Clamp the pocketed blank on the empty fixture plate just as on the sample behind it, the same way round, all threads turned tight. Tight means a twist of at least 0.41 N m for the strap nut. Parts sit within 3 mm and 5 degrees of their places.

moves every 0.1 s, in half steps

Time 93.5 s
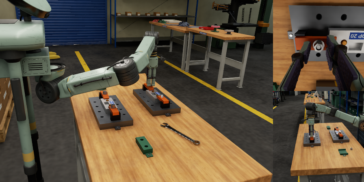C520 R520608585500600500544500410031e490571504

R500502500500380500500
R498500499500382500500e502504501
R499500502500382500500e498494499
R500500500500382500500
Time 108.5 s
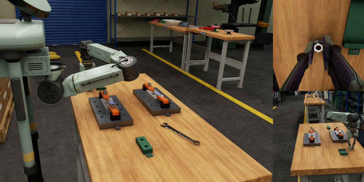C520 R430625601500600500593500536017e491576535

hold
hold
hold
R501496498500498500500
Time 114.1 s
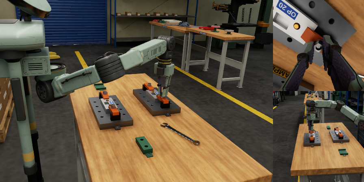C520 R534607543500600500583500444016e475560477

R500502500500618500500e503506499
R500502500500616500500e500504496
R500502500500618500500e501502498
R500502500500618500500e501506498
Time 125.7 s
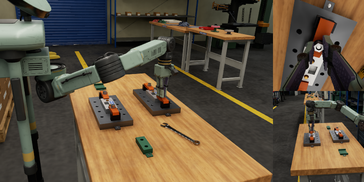C520 R534608543500600500414500449016e475561477

R499500497500618500500e491484501
R499500497500610500500e497498497
R499500497500576500500e504512495
R498500499500532500515
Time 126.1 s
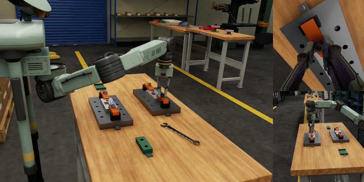C520 R534608543500600500402500520016e475560477

R498500499500464500500
R498500499500410500500
R500500500500384500500
R502500501500380500500
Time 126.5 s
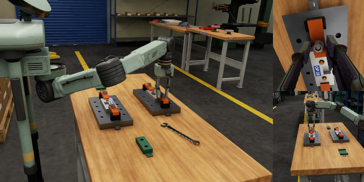C520 R534608543500600500404500472031e476564476

R500500500500382500500
R500500500500382500500
R500500500500380500500e514530503
R502500501500380500500
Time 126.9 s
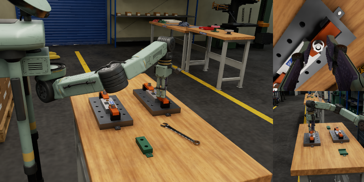C520 R534608543500600500460500408031e479570476

R500500500498384499500e498498499
R500500500498380499500
R499500502500382500500
R499502502500380500500e498496499
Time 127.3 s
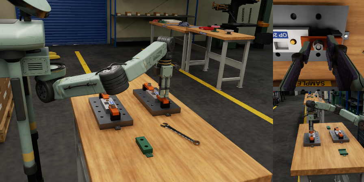C520 R534608543500600500543500410031e479571476

R500502500500380500500
R498498499500382500500
R500500500499380502500e496494499
R500500500498382499500
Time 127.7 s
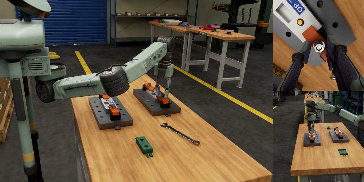C520 R534609543500600500596500474031e479571476

R498498499500380500500
R500500500500380500500e498498499
R501502498500382500500
R498498499500380500500e502502501
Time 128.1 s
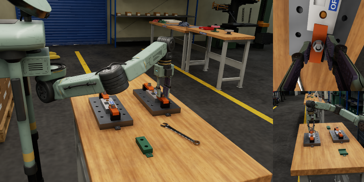C520 R534608543500600500582500557031e479571476

R500500500500382500500e499492502
R502500501498380499500
R501500498498382499500
R500500500500386500469e498494499
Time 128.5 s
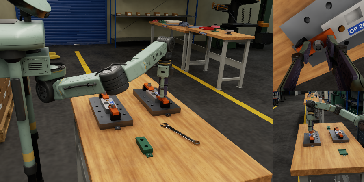C520 R534608543500600500511500599031e479571476

R500502500499422502500
R498498499500462500500e496486500
R500500500500488500500
hold
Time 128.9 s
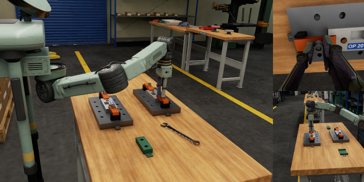C520 R534608543500600500474500597018e478569476

hold
hold
hold
hold
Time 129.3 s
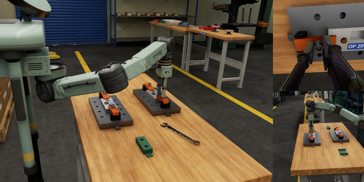C520 R534608543500600500474500596016e479569476

R500500500500548500500
R500500500500596500500
R500500500500618500500
R500500500500620500500
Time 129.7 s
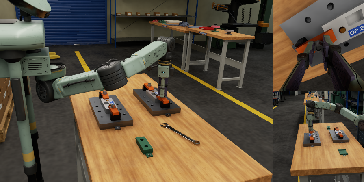C520 R534608543500600500528500596016e477566476

R500500500500620500500
R500500500501618498500
R500500500501620498500e494488500
R500500500500618500500
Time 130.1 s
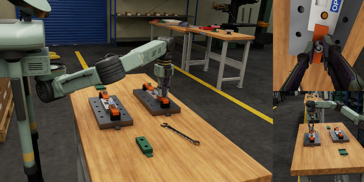C520 R534608543500600500591500541016e475561476

R500500500500620500500e500502500
R500500500500618500500e501502498
R500500500500618500500e501502498
R500500500500620500500e499502497
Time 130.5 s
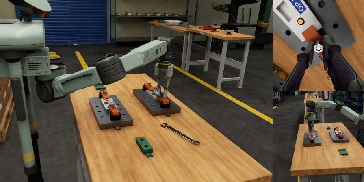C520 R534609543500600500591500458016e475561477

R498500499500620500500
R498500499500620500500e499502497
R498500499500620500500
R498500499500620500500e501504498
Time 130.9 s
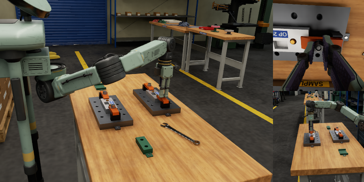C520 R534609543500600500536500407016e475561477

R498500499500618500500e501506498
R498500499500618500500e499502497
R498500499500618500500e501504498
R498500499500618500500
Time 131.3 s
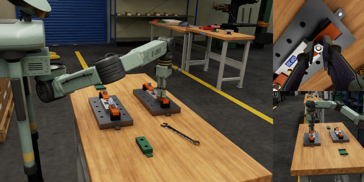C520 R534609543500600500452500412016e475561476

R498500499500618500500e501506498
R498500499501622498500
R497500501501620498500
R497500501500612500500e490478503
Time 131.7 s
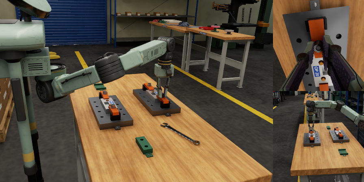C520 R534609543500600500400500490016e474559477

R499500502502574501500
R500500500502530501515
R500500500500468500500
R500500500500416500500
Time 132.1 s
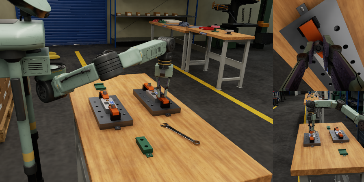C520 R534609543500600500402500520018e474558477

R499500502500390500500
R500500500500384500500
R500500500500384500500
R502500501500388500500
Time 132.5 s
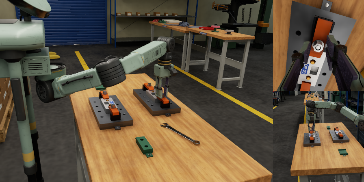C520 R534609543500600500423500437031e476564476

R502500501500388500500
R499500502498388499500
R500500500498386499500
R500500500500386500500
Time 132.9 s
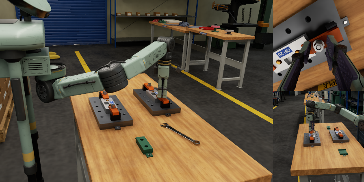C520 R534608543500600500494500400031e478569476

R500502500499386502500e502506501
R500500500500388500500
R499498502500386500500
R500500500500386500500e500500500
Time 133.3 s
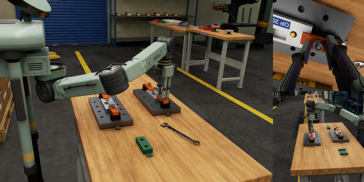C520 R534608543500600500569500427031e479571476

R500502500498386499500e496488500
R498500499498386499500
R498500499500384500500e503508499
R500500500500384500500e498494499
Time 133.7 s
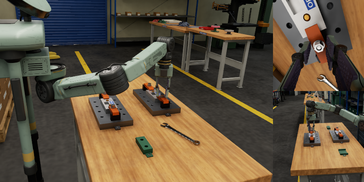C520 R534609543500600500600500502031e479571476

R500500500500386500500
R500500500500394500469
R500500500500426500500
R500500500500472500500
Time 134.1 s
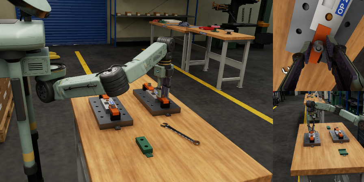C520 R534609543500600500574500567026e480572476

R500498500500536500500
R500500500500590500500
R500500500500616500500
R500500500500622500500
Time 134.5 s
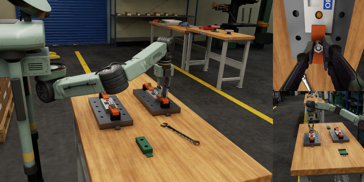C520 R534609543500600500597500524017e479569476

R500500500500622500500
R500500500500622500500
R498500499500622500500
R498500499500618500500
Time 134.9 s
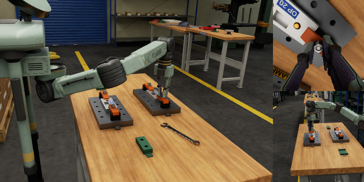C520 R534609543500600500580500440016e476564476

R498500499500618500500e495486502
R498500499500618500500e497494501
R498500499502620501500
R498500499502620501500e500500500
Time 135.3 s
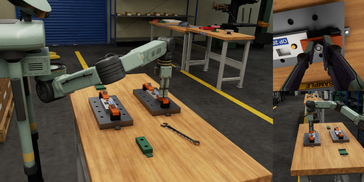C520 R535609543500600500505500400016e475560476

R498500499500618500500
R498500499500616500500e504508500
R497500501500594500500
R497500501502574501500e501502498
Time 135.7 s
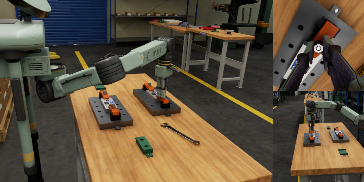C520 R534609543500600500432500426016e475561476

R497500501502562501500
R497500501500558500500e501504498
R497500501500560500500e505514498
R497500501500558500500
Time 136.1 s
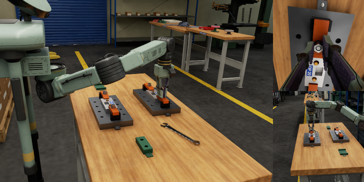C520 R534609543500600500409500458016e475562476

R500500500500484500500e499496502
hold
hold
hold
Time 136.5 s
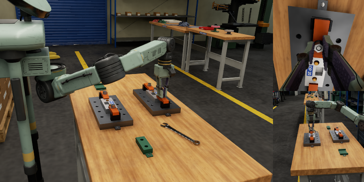C520 R534609543500600500409500458016e475561476

hold
R498500499500498500517
hold
hold
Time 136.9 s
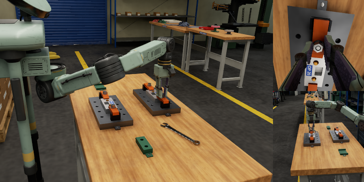C520 R534609543500600500410500457026e475561476

hold
hold
hold
R501492498
R502466494500496500500
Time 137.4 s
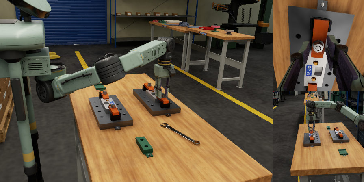C520 R534608543500600500410500457033e475561476

R504448478500494500500
R511452438500490500503
R519472396500486500500
R523500374500486500500
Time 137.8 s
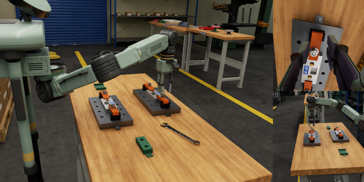C520 R537599531501600500413500451036e471559472

R522518376499488502500
R523526374499490502500
R523528372500488500500
R521528377500488500500
